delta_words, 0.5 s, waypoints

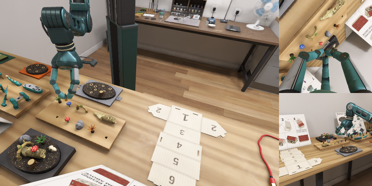R -233 364 391, 5 74 -67, -4 -67 -74, 8, tips 0 -14 153, 7 4 152, -12 7 153. Base. Camera 477, 3 66 75, 100 -5 0

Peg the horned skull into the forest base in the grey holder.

R right 30 down 5 away 65 tipaway 1 ccw 54 tipleft 25 close 8t500506497i494497496m507494496 B500500501
